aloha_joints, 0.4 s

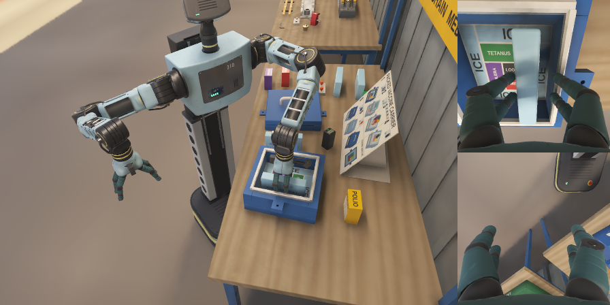R joints -62 72 83 120 93 -111 -76, 306 -467 262, 0 0 -100, 0 100 0, 112, tips 19 -66 131, 19 66 131, -19 66 131, -19 -66 131. L joints 100 5 -116 73 -72 70 11, 503 -13 127, 0 0 -100, 62 -78 0, 55, tips 19 35 131, 19 -36 131, -19 -36 131, -19 35 131. Torso joints 716. Base. Camera 1034 -498 991, -63 33 -70, 54 83 -10
[1.753, 0.081, -2.017, 1.267, -1.251, 1.224, 0.189, 0.49, 0.019, 0.035, 0.131, 0.019, -0.036, 0.131, -0.019, -0.036, 0.131, -0.019, 0.035, 0.131, -1.085, 1.261, 1.442, 2.102, 1.619, -1.933, -1.331, 1.00, 0.019, -0.066, 0.131, 0.019, 0.066, 0.131, -0.019, 0.066, 0.131, -0.019, -0.066, 0.131, 0.716, 0.000, 0.000, 0.000]

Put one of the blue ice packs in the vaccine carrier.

[1.765, 0.114, -2.023, 1.321, -1.258, 1.214, 0.206, 0.48, 0.019, 0.036, 0.131, 0.019, -0.035, 0.131, -0.019, -0.036, 0.131, -0.019, 0.035, 0.131, -1.085, 1.261, 1.442, 2.102, 1.618, -1.933, -1.331, 1.00, 0.019, -0.066, 0.131, 0.019, 0.066, 0.131, -0.019, 0.066, 0.131, -0.019, -0.066, 0.131, 0.716, 0.000, 0.000, 0.000]
